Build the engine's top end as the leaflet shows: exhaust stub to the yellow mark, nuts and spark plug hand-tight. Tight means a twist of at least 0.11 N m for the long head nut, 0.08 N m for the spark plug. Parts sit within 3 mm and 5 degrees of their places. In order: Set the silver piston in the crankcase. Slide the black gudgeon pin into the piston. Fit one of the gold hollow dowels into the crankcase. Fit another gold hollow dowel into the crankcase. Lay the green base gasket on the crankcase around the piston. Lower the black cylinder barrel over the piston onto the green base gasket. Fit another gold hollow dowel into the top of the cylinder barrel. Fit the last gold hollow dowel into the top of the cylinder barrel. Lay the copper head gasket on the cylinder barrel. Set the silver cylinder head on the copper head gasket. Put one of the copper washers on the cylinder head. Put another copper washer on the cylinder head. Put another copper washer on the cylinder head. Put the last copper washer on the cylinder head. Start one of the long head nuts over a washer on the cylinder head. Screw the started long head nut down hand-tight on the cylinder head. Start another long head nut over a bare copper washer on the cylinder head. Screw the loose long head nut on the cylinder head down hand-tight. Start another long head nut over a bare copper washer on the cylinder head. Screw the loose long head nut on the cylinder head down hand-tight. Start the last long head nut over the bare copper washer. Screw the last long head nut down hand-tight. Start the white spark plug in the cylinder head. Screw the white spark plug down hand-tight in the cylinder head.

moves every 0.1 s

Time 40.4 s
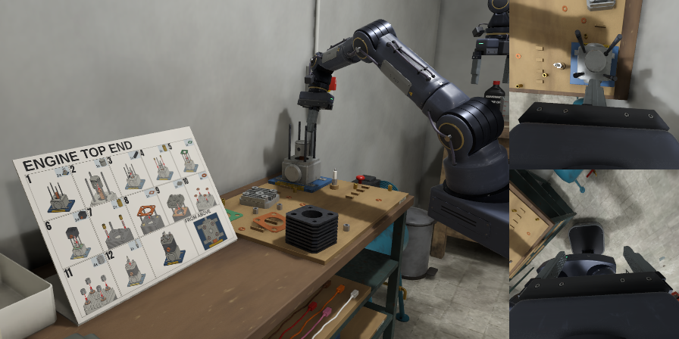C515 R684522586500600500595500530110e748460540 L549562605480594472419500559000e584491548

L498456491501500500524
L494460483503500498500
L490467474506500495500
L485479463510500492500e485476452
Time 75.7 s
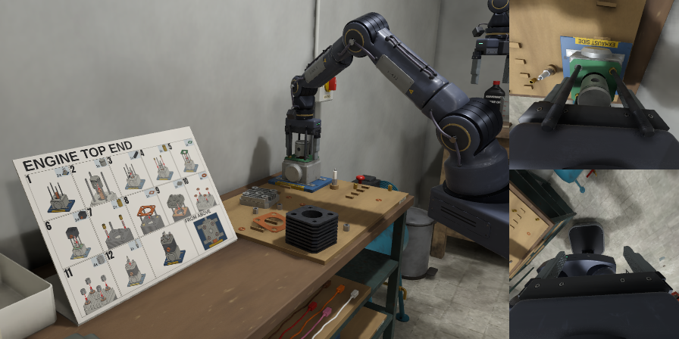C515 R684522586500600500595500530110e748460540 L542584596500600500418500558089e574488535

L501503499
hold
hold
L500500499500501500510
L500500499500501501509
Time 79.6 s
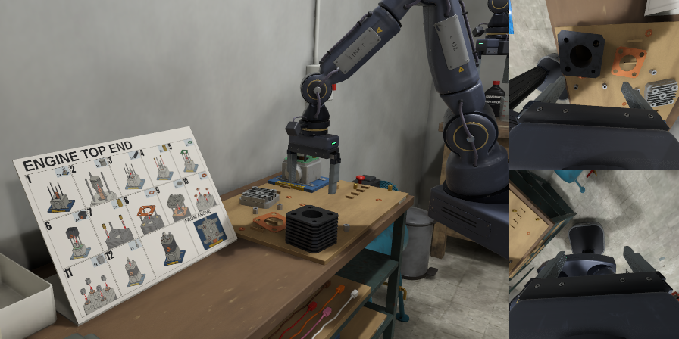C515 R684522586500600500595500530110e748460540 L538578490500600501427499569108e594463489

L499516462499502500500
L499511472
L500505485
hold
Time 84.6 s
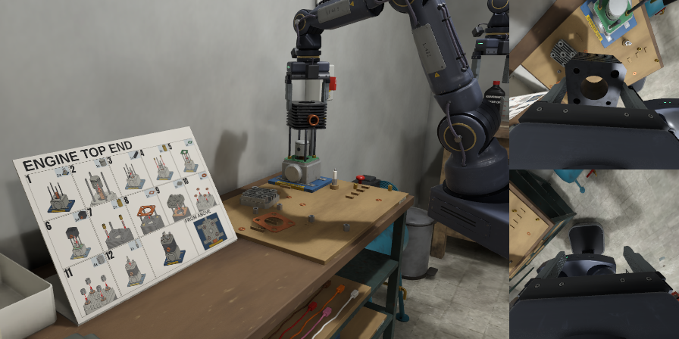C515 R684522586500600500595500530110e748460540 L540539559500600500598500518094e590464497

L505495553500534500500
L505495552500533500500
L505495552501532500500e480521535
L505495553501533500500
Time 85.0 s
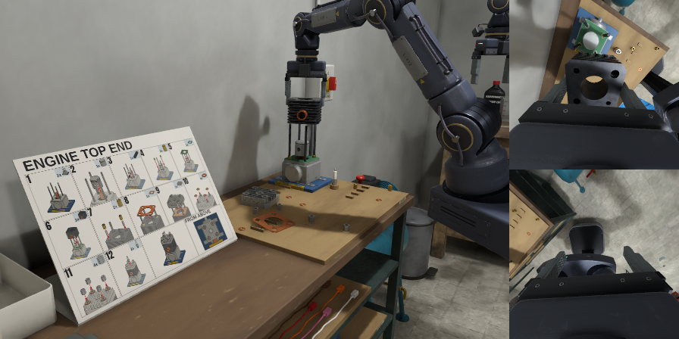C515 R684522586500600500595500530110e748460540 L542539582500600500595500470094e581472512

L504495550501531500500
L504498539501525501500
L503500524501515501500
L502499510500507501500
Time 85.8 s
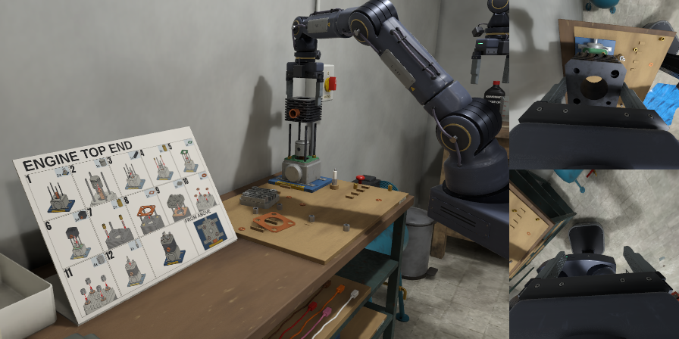C515 R684522586500600500595500530110e748460540 L542540596500600500581500442094e576480525

L502497499
L502499498
L501500498
L501500498
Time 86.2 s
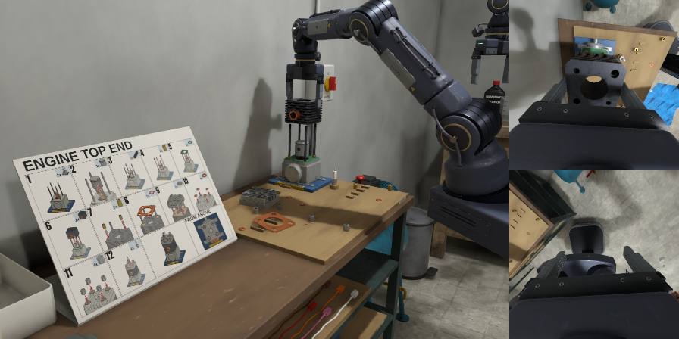C515 R684522586500600500595500530110e748460540 L542542596500600500581500442094e576480525

L501501499
L502501499
L502501499
L502501499
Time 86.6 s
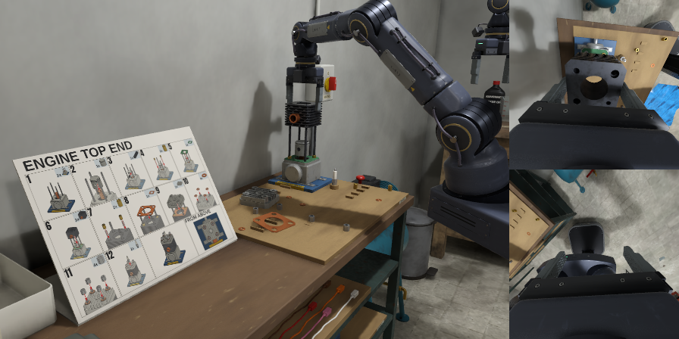C515 R684522586500600500595500530110e748460540 L542544596500600500581500442094e576481525

L501501499
L501500499
L502501499
L502501499
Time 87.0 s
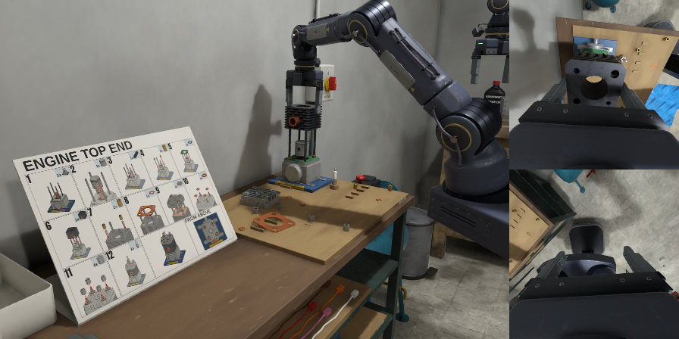C515 R684522586500600500595500530110e748460540 L542547596500600500581500442094e576481525

L502501499
L501501499
L502501499
L502501499
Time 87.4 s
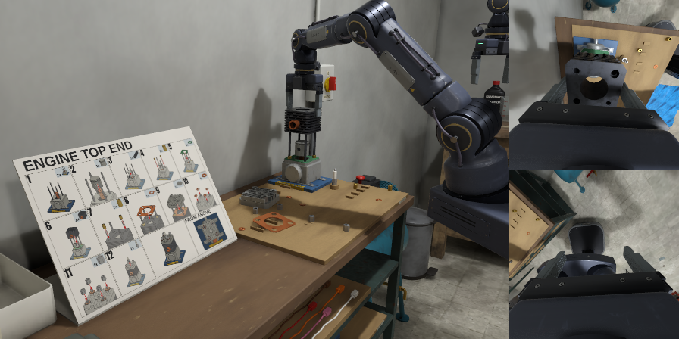C515 R684522586500600500595500530110e748460540 L542549596500600500581500442094e575481525

L502500499
L502500499
L502501499
L501501499
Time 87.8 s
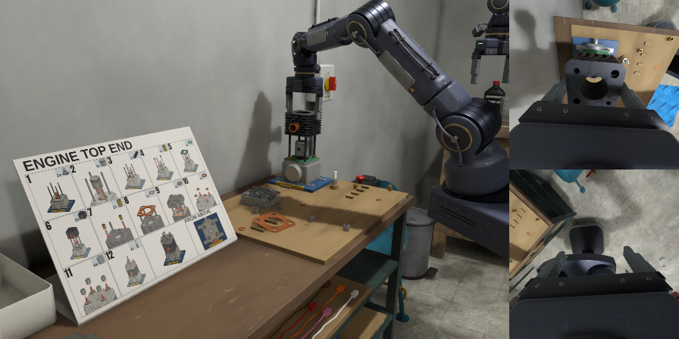C515 R684522586500600500595500530110e748460540 L542552596500600500581500442094e575482525

L501501499
L501501499
L502500499
L502500499
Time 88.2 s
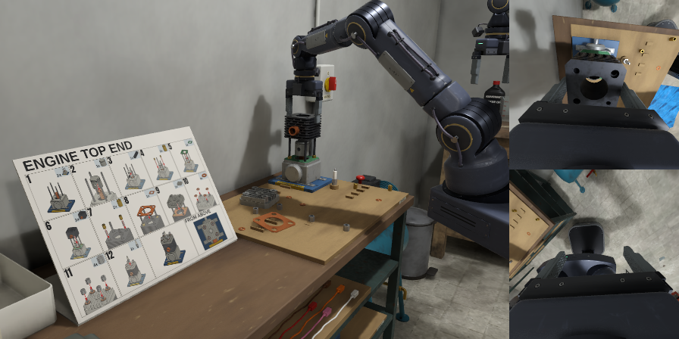C515 R684522586500600500595500530110e748460540 L542554596500600500581500442094e574482526

L502501499
L502501499
L501500499
L501500499
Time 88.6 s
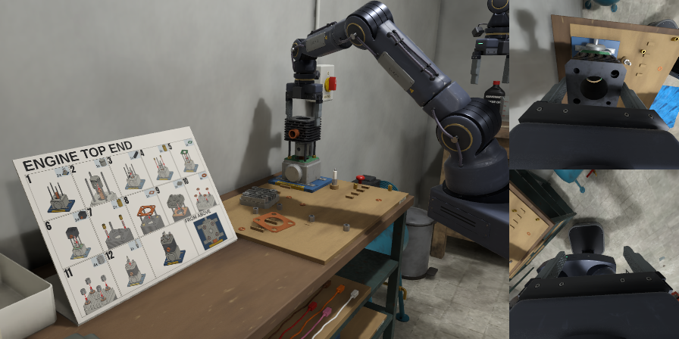C515 R684522586500600500595500530110e748460540 L542557596500600500581500442094e574483526

L501501499
L502501499
L502500499
L502501499
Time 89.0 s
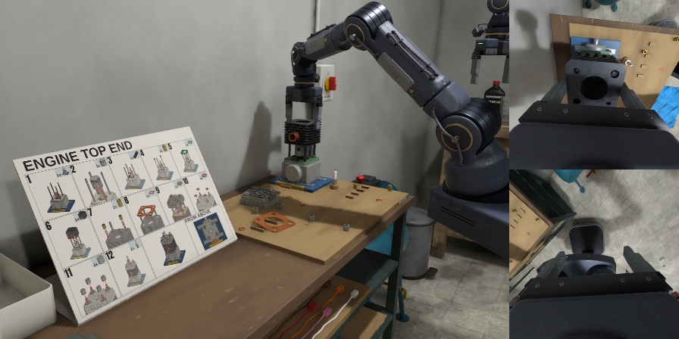C515 R684522586500600500595500530110e748460540 L542559596500600500581500442094e574483526

L502501499
L502501499
L501500499
L501501499
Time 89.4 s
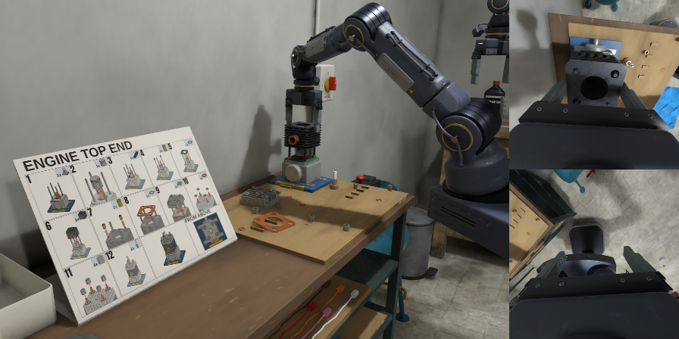C515 R684522586500600500595500530110e748460540 L542562596500600500581500442094e573484526

L501501499
L502501499
L502500499
L502501499
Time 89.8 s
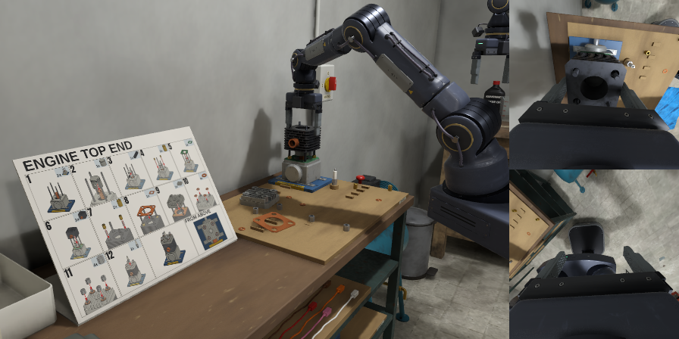C515 R684522586500600500595500530110e748460540 L542564596500600500581500442094e573484527

L501500499
L501501499
L501500499
L502501499
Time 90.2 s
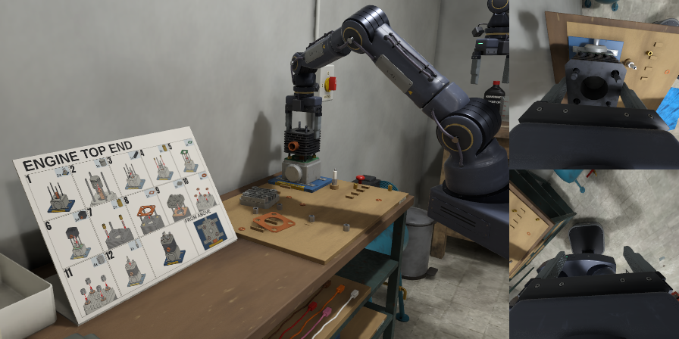C515 R684522586500600500595500530110e748460540 L542567596500600500581500442094e572485527

L502500499
L502501499
L501499499
L501497499
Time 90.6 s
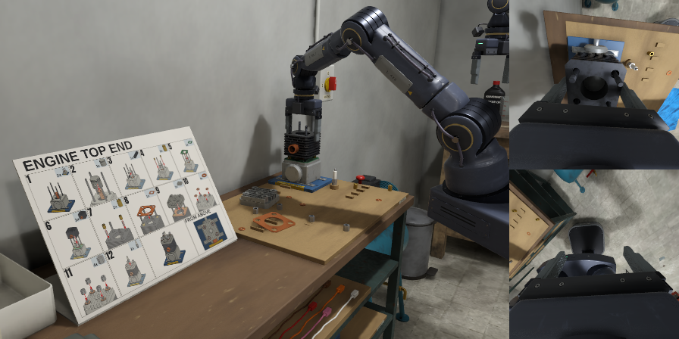C515 R684522586500600500595500530110e748460540 L542569596500600500581500442094e572486527

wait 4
L502494499
L503494498
hold
hold
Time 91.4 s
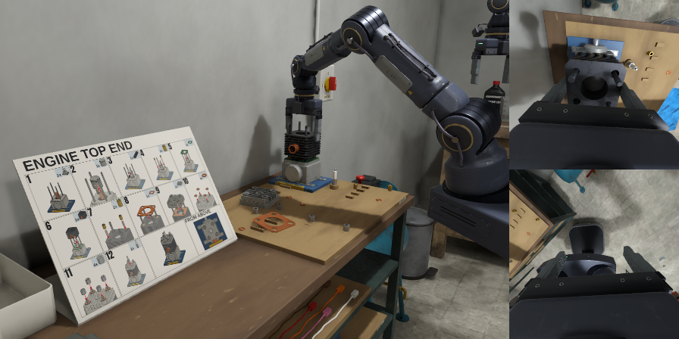C515 R684522586500600500595500530110e748460540 L542569596500600500581500442094e572485527

hold
L502496499
L502498500
L502500500
L501500500
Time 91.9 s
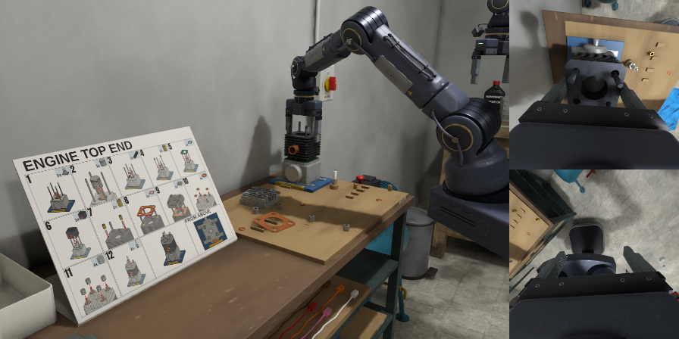C515 R684522586500600500595500530110e748460540 L542570596500600500581500442094e572486528

L502500499
L502500499
L502502499
L501495500
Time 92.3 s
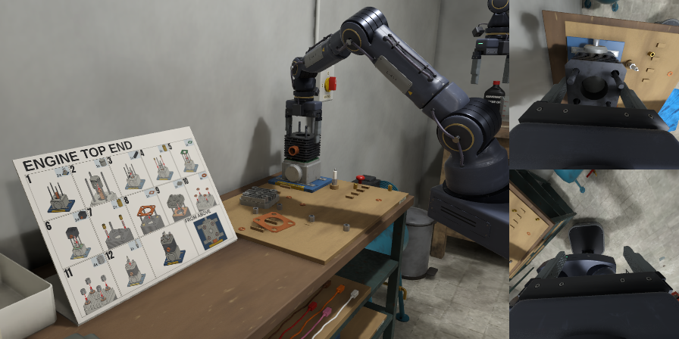C515 R684522586500600500595500530110e748460540 L542570596500600500581500442094e572486528

L502495500
hold
hold
hold
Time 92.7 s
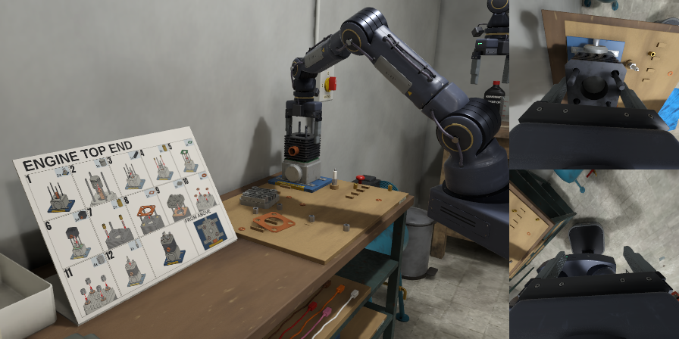C515 R684522586500600500595500530110e748460540 L542570596500600500581500442094e572486528

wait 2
L502495500
L503495499
hold
L502495499
hold
L501495499
L501495500
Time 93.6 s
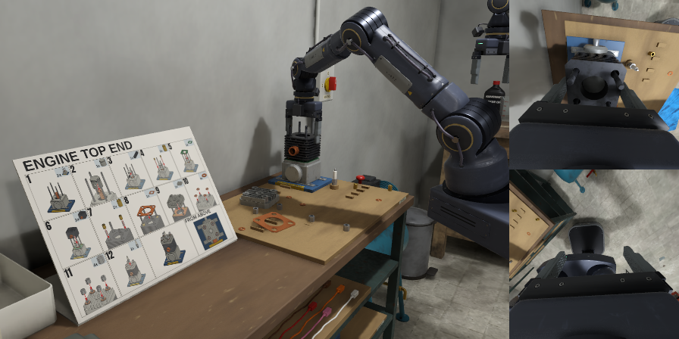C515 R684522586500600500595500530110e748460540 L542570596500600500581500442094e572486528

hold
L501495501
L502495501
L503495500
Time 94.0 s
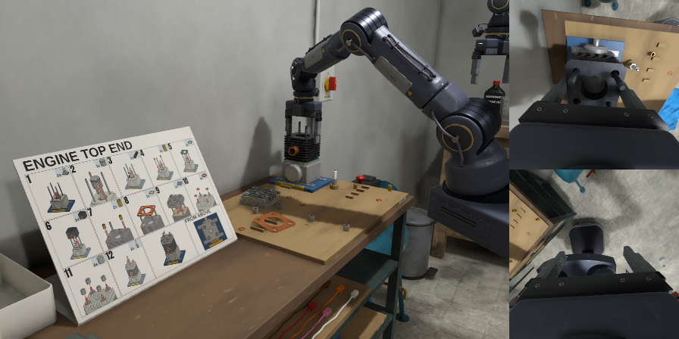C515 R684522586500600500595500530110e748460540 L542571596500600499581500442094e572486528

hold
L503495499
L503495498
L502495498
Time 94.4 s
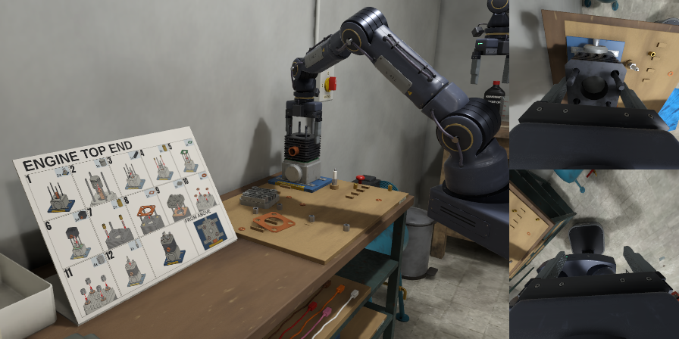C515 R684522586500600500595500530110e748460540 L542571596500600500581500442094e572486528

L501494499
L500495500
L501495501
hold
hold
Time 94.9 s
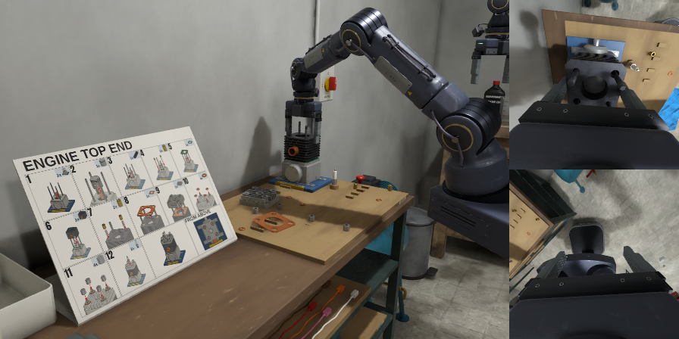C515 R684522586500600500595500530110e748460540 L542571596500600500581500442094e572486528

L503494499
hold
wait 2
L502496500
L502498500
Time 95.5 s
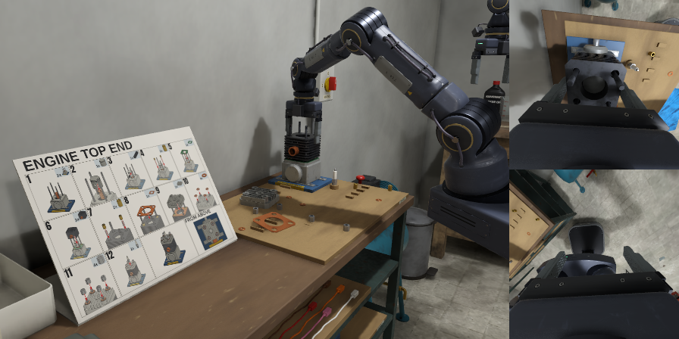C515 R684522586500600500595500530110e748460540 L542571596500600500581500442094e572486528

L502499500
L502500500
L502499499
hold
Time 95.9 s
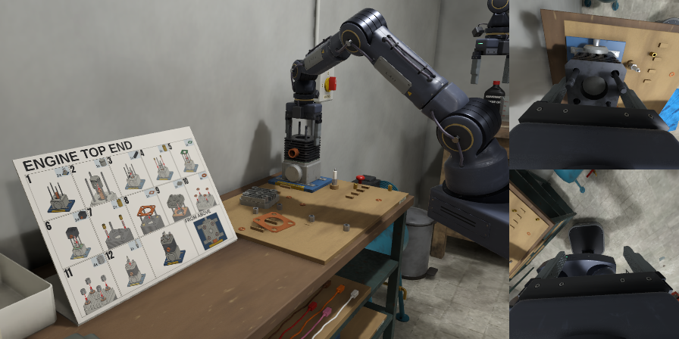C515 R684522586500600500595500530110e748460540 L542572596500600500581500442094e571487528

hold
L501495499
hold
hold
hold
L502499499500500500514
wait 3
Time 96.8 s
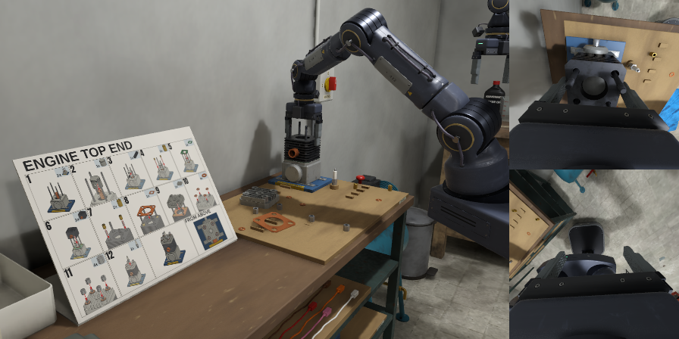C515 R684522586500600500595500530110e748460540 L542572596500600500581500442105e571487528

L501499499
hold
hold
hold
L501499499
hold
hold
L500499499
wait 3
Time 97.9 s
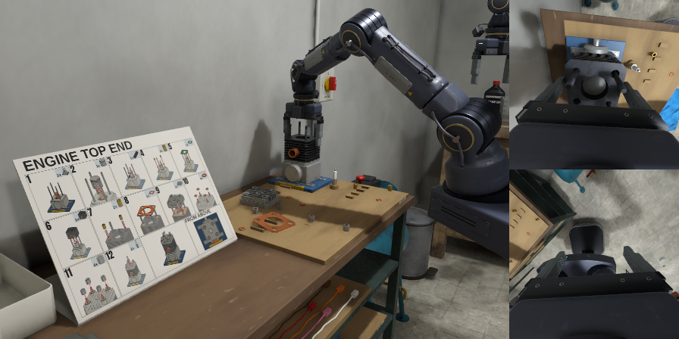C515 R684522586500600500595500530110e748460540 L542572596500600500581500442108e571487528

L501487499
L502473499
L502460500
L502457499
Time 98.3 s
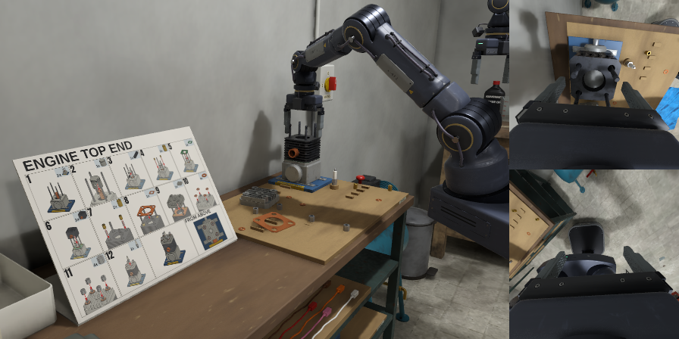C515 R684522586500600500595500530110e748460540 L542563596500600500581500442108e573484527

L501453499
L502453499500500501460
L504453498500500501460
L510457496500498500460
